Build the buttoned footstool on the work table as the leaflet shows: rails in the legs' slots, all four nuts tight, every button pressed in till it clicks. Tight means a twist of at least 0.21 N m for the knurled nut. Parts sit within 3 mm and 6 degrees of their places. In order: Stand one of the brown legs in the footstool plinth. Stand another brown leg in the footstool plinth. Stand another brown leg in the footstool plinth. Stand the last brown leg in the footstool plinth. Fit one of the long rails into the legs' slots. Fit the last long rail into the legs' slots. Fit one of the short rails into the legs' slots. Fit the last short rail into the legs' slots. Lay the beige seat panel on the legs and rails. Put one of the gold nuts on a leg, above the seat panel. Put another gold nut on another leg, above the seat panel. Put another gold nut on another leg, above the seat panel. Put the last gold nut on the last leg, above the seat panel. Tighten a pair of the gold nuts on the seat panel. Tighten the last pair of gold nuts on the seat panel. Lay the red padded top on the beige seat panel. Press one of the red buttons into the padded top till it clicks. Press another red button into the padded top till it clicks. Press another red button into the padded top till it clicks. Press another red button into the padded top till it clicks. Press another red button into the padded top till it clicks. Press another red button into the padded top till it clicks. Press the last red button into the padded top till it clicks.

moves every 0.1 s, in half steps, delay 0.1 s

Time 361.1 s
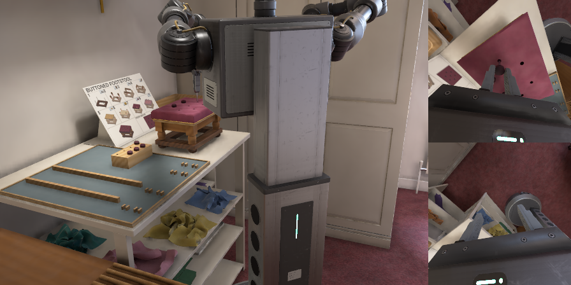C520 R601587666500600500565500424075e653503640 L478593679500600499531500405021e464511619

L500546500
L500540500
L499530498
L500520500
L500516500
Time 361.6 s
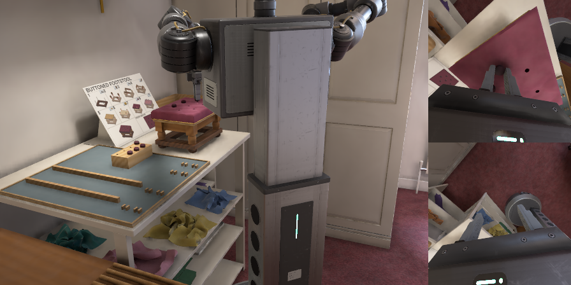C520 R601587666500600500565500424075e653503640 L478602679500600500531500405021e464516620

L499512498
hold
hold
L499506498
L499504498497500500514
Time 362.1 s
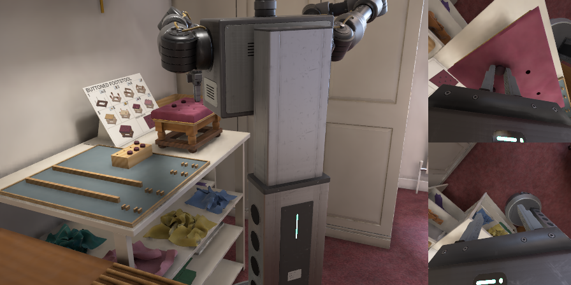C520 R601587666500600500565500424075e653503640 L478603679500600500531500405021e463517620

L499502498497500500511
hold
hold
hold
hold
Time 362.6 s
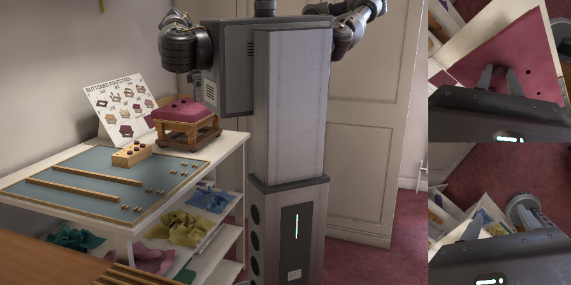C520 R601587666500600500565500424075e653503640 L478604679500600499531499405032e464517620

hold
hold
L497492495
L489484488500500500504
L475478476
L462478463
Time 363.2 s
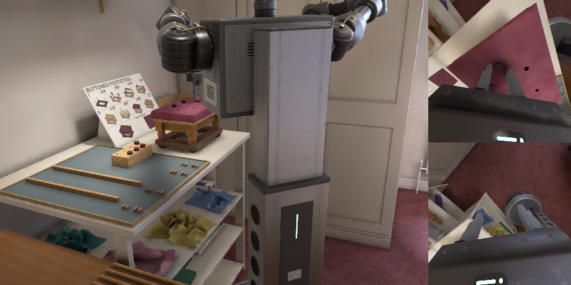C520 R601587666500600500565500424075e653503640 L477601678500600499531499405034e462515620

L448478451500500500497
L436482440e402462462
L425490428
L419496423500498500500
L417500421
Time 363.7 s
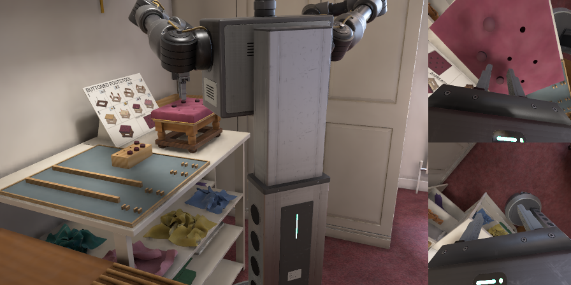C520 R601587666500600500565500424075e653503640 L459597660500600500532500405033e433506609

L417504421
L417506421
L419510423e418496433
L421518423500498500500e426502433
L424530427e431512434
